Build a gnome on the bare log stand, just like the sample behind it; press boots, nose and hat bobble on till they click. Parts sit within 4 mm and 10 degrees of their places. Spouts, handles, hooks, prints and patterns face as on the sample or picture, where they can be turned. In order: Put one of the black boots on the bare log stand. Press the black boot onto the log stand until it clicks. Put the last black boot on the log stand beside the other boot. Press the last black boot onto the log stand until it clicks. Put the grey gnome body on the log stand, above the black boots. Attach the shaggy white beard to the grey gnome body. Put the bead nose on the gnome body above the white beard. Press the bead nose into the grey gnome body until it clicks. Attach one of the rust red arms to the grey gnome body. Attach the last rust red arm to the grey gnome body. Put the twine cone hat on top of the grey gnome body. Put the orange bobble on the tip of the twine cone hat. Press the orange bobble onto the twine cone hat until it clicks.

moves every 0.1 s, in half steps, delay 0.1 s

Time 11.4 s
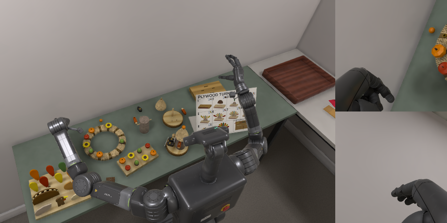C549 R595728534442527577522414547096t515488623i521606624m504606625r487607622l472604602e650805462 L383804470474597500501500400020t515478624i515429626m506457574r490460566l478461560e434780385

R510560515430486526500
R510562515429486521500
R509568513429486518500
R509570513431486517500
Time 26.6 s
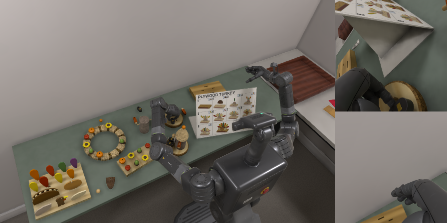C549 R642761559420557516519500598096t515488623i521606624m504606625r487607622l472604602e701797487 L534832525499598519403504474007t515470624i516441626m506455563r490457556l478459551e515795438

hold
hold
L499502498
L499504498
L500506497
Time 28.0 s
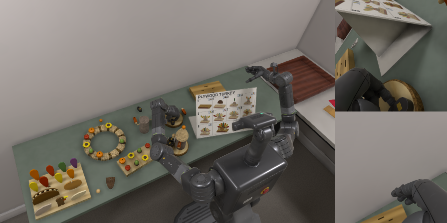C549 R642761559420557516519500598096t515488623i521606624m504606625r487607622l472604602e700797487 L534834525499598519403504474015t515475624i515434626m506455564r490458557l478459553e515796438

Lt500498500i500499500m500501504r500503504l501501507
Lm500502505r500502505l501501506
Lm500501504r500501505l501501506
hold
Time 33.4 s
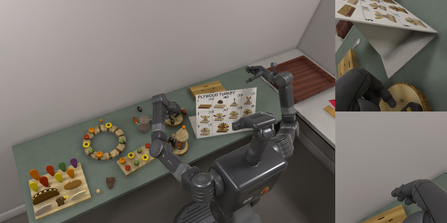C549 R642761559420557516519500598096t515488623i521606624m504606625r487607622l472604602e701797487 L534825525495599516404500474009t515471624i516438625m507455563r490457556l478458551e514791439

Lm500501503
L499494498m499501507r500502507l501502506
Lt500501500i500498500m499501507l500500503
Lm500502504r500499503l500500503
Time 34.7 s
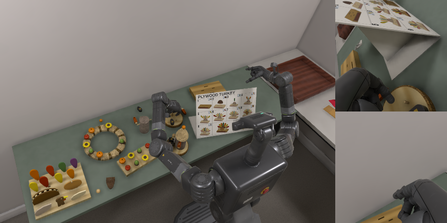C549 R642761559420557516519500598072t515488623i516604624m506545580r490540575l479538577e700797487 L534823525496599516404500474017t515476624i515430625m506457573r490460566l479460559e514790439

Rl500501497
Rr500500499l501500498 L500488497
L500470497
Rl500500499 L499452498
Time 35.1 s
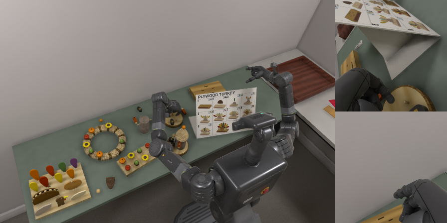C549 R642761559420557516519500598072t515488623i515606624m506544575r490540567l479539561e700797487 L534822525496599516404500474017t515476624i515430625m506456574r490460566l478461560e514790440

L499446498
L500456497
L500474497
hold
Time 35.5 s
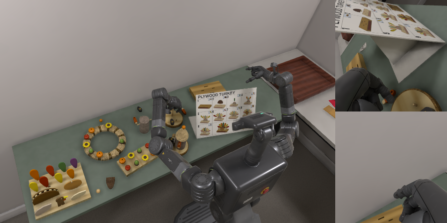C549 R642761559420557516519500598072t515488623i515606624m506544575r490540566l478539560e701797487 L534814525496599516404500474017t515476624i515430625m506456574r490460566l478461560e513786441

hold
hold
R499490496 L499492496
R500476494e505478496 L499476496501500502500e513486502
R500458494e508458494 L499458496e524468503
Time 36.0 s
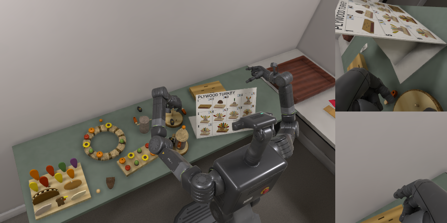C549 R642761559420557516519500598072t515488623i515606624m506544575r490540566l478539560e700797487 L534812525496599516404500474017t515476624i515430625m506456574r490460566l478461560e513785441

R502442496e506442492 L502442496e529452504
R500442497e505440496 L502444496e528446505
R499446498e503444497 L499446498e526446506
R497456500e503452495 L497460500e525452505
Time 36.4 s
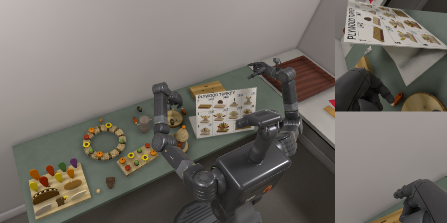C549 R643750559419557516519500598072t515488623i515606624m506544575r490540566l478539560e702784486 L534801525495598517404500474017t515476624i515430625m506456574r490460566l478461560e519775442

R497474500e502468490 L499476498e521466503
Re504486492 Le514486501
hold
L499500496
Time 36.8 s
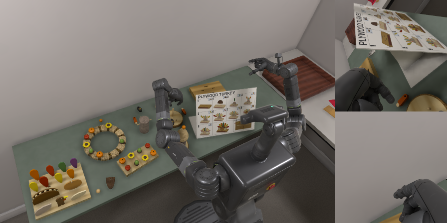C549 R642746559420557516519500598072t515488623i515606624m506544575r490540566l478539560e702780485 L534797525495598517404500474017t515476624i515430625m506456574r490460566l478461560e521771442

hold
hold
R499496496
B501502506
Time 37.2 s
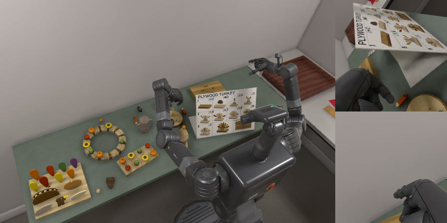C549 R642746559420557516519500598072t515488623i515606624m506544575r490540566l478539560e702780485 L534798525495598517404500474017t515476624i515430625m506456574r490460566l478461560e521771442

B502506517
B504510531
B505515543
B506519554
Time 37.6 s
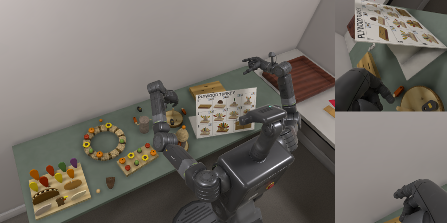C549 R630746561419557511513500599072t515488623i515606624m506544575r490540566l478539560e696780489 L524798520494598516405499468017t515476624i515430625m506456574r490460566l478461560e517771437

B507522562
B508524569
B508525574
B508527578
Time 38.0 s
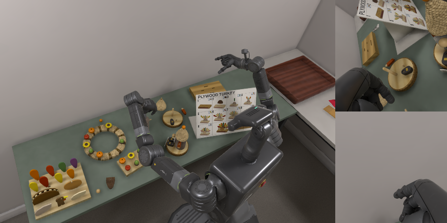C549 R588746559418557495494500600072t515488623i515606624m506544575r490540566l478539560e669780501 L492798500491598515413500451017t515476624i515430625m506456574r490460566l478461560e502771418

B508527580
B509527579
B508525574
B508524569
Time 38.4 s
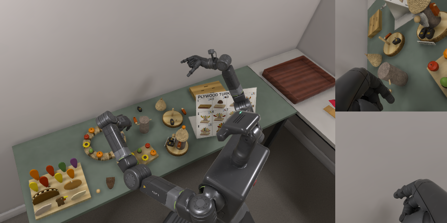C549 R540746547421557477472500596072t515488623i515606624m506544575r490540566l478539560e632780509 L460798467488598513427500432017t515476624i515430625m506456574r490460566l478461560e488771391

B507522562
B506518553
B505514543
B504510531
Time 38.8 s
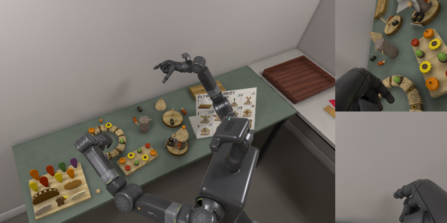C549 R506746531427557464456500590072t515488623i515606624m506544575r490540566l478539560e602780509 L441798439486598510439500420017t515476624i515430625m506456574r490460566l478461560e482771367

B502506518
hold
hold
hold
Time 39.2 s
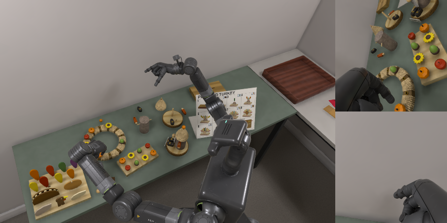C549 R498746526428557460452500588072t515488623i515606624m506544575r490540566l478539560e592780508 L437798431485598510443500418017t515476624i515430625m506456574r490460566l478461560e481771359

hold
hold
L498498494502500499500
hold
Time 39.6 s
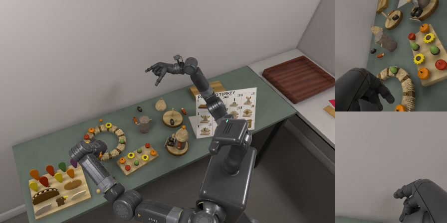C549 R498746526428557460452500588072t515488623i515606624m506544575r490540566l478539560e592780508 L437798431485598510443500418017t515476624i515430625m506456574r490460566l478461560e481771359

hold
hold
R499504498t500504501i500496501
R493514501500498497500t500510502i500491502
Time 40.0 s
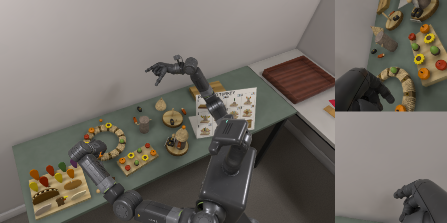C549 R498746526428557460452500588072t515488623i515605624m506544575r490540566l478539560e592780508 L437798431486598510443500418017t515476624i515430625m506456574r490460566l478461560e481771359

R479532503502494493500t500511501i500489501
R464544504502492490500t500513500i500487500
R449562504504490489500t500510500i500489500
R439574505505490488500t500511500i500495500
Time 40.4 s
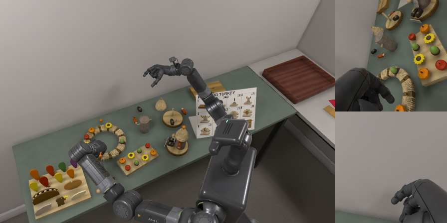C549 R492755528434562458448502585047t515504625i515588625m506544575r490540566l478539560e589781507 L437798431486598510443500418017t515476624i515430625m506456574r490460566l478461560e481771359

R433588505505490485500t500505500i500495500
R434594506509492482500t500504500i500495500
R441602508510492481500t500503500i500495500
R451604513513492481500t501516499i501485499m500500497r500501498l501501498
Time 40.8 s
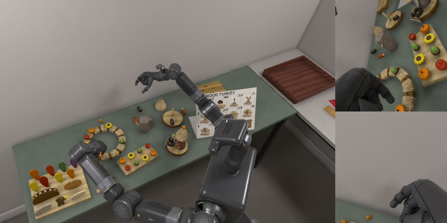C549 R480773530444571457442504582038t515510625i516582625m506544575r490540566l478539560e581784505 L437798431486598510443500418017t515476624i515430625m506456574r490460566l478461560e481771359

R462608517513492481500t500501500i500498500m500499500r500501500l501500500
R471608522516494481500i499504500
R485606531519496479500t499493500m500500501r500500501l500500501
R496606538520494478500
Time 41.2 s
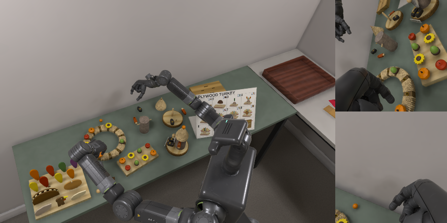C549 R474792534454580460439505579033t515513625i515580625m506543574r490540566l479539560e577786503 L437798431486598510443500418017t515476624i515430625m506456574r490460566l478461560e481771359

R511600543523494478500
R519600547524496479500
R526596546524496479500
R528588545521496482500
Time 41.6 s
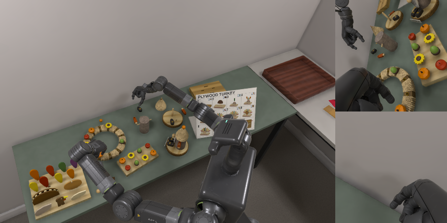C549 R477816545470591473437503577036t515512624i515582625m506544574r490540566l479539560e575788502 L437798431486598510443500418017t515476624i515430625m506456574r490460566l478461560e481771359

R524576537518496484500
R516562528517498489500
R507544515512498492500
R502528506509500495500
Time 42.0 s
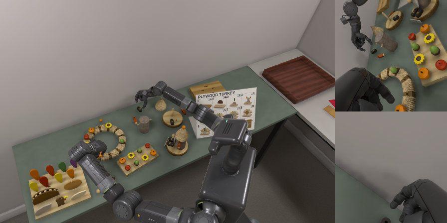C549 R481828551479596481435501576036t515512624i515582625m506544574r490540566l479539560e575789501 L437798431486598510443500418017t515476624i515430625m506456574r490460566l478461560e481771359

R501512502
hold
R502498499500500500500
hold
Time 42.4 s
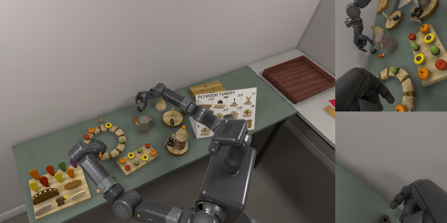C549 R481831552480597484435500576036t515512624i515582625m506544574r490540566l479539560e574789500 L437798431486598510443500418017t515476624i515430625m506456574r490460566l478461560e481771359

R500496497
R500498497
R499504498
R500516500
R498526501
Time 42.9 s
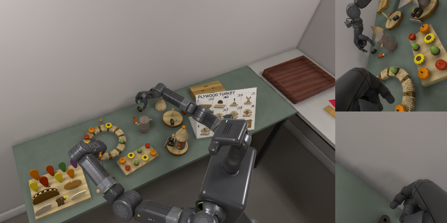C549 R481832552480597483435500576036t515512624i515582625m506544574r490540566l479539560e574789500 L437798431486598510443500418017t515476624i515430625m506456574r490460566l478461560e481771359

R498530501
R498530501
R499522498
R500516497
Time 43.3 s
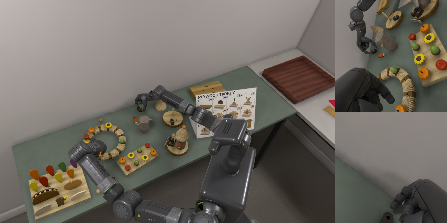C549 R480838553480597483435500576036t515512624i515582625m506544574r490540566l479539560e572791499 L437798431486598510443500418017t515476624i515430625m506456574r490460566l478461560e481771359

hold
R503502497
hold
Rt500506500i500495500
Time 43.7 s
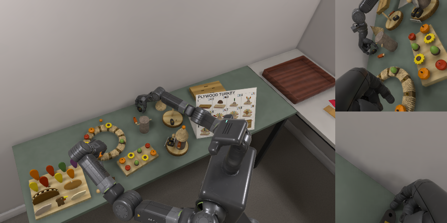C549 R480840553480597483435500576036t515512624i515582625m506544574r490540566l479539560e571791498 L437798431486598510443500418017t515476624i515430625m506456574r490460566l478461560e481771359

hold
Ri500495500
Rt500504500i500495500
Rt500504500i500495500
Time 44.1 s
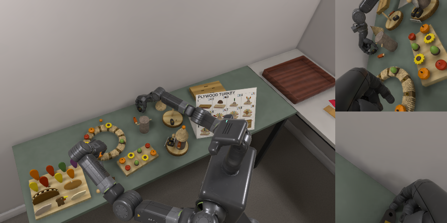C549 R480840553480597483435500576029t515517624i515577625m506544574r490540566l479539560e571791498 L437798431486598510443500418017t515476624i515430625m506456574r490460566l478461560e481771359

Ri500495500
Rt500501500i500498500
Rt500505499i501495499m500500498r500500498l500500498
Rm500500497r500500497
Rt500507499i500494499m500500497l501500497
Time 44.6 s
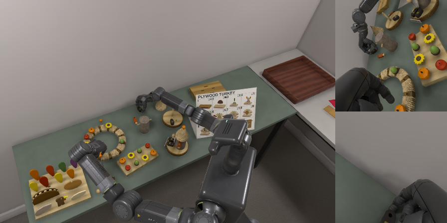C549 R480840553480597483435500576025t515519624i515574625m506544573r490540565l479539559e571791498 L437798431486598510443500418017t515476624i515430625m506456574r490460566l478461560e481771359

Ri500494499m500500497r500500497
Rm500500497r500500497l500500498
Rm500500497r500500497l500500498
hold
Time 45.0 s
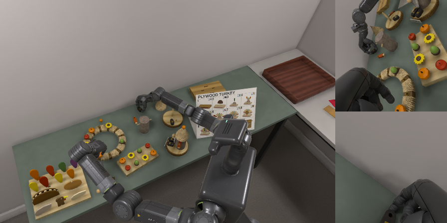C549 R480840553480597483435500576025t515519624i515574625m506544569r490540562l479539556e571791498 L437798431486598510443500418017t515476624i515430625m506456574r490460566l478461560e481771359

Rm500500498r499501498l500501498
R502494496t501505500i501495500m500500499
R502492496r500501500l500501500
Rm500500501
Rt500505499
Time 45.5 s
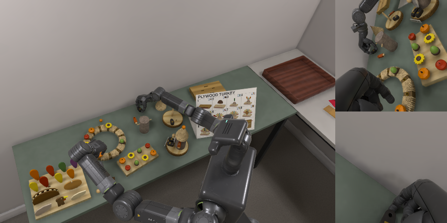C549 R480840552480597483435500576025t515519625i515574626m506544567r490541559l478540554e571791498 L437798431486598510443500418017t515476624i515430625m506456574r490460566l478461560e481771359

hold
hold
R502486496
R502474496
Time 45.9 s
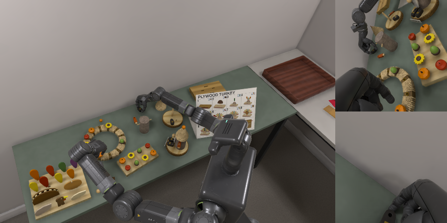C549 R480840552480597483435500576025t515519624i515574626m506544568r490541560l478541555e572791498 L437798431486598510443500418017t515476624i515430625m506456574r490460566l478461560e481771359

R502456493
R501444486499502498500
R511434472495510494500
R523434459489518491500
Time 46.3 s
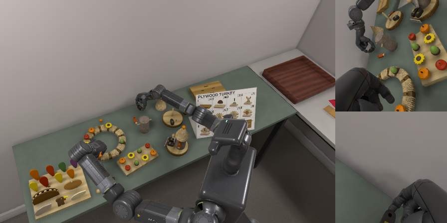C549 R480832551481597483436501577025t515519624i515574626m506544568r490541560l478541555e574790500 L437798431486598510443500418017t515476624i515430625m506456574r490460566l478461560e481771359

R541440452488526489500
R556450455487532490500e544494515
R570462456489536491500
R579472457491536492500
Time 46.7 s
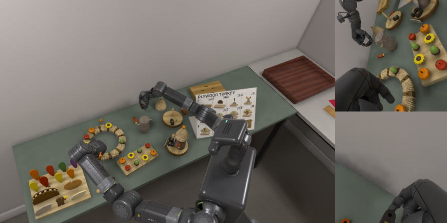C549 R488821543483596479451510587025t515519624i515574626m506544568r490541560l478541555e583789502 L437798431486598510443500418017t515476624i515430625m506456574r490460566l478461560e481771359

R587482455496536493500i500494499
R595488451500534494500t500506499
R602496447506530495500m500500499r500500499l500500499
R606502446509522498500i501494499
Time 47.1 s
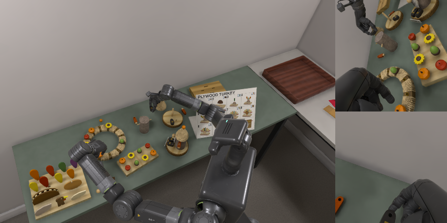C549 R503818535482597481471513595025t515519624i515574626m506544568r490541560l478541555e594789503 L437798431486598510443500418017t515476624i515430625m506456574r490460566l478461560e481771359

R609508449510514499500
R609512449511506501500e618484484
R606516457511498504500e614518452
R603522467508492506500e614544424
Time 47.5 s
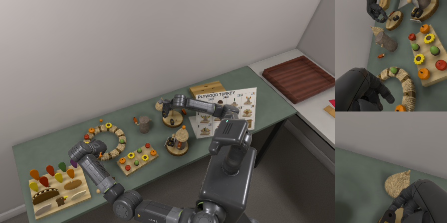C549 R523820526481598490482506598025t515519624i515573625m506544567r490541559l478541554e615787501 L437798431486598510443500418017t515476624i515430625m506456574r490460566l478461560e481771359

R595526482506490508500e605542416
R577526492505490506500e588520430
R554522499
R534518500501496502500t501505499i501495499
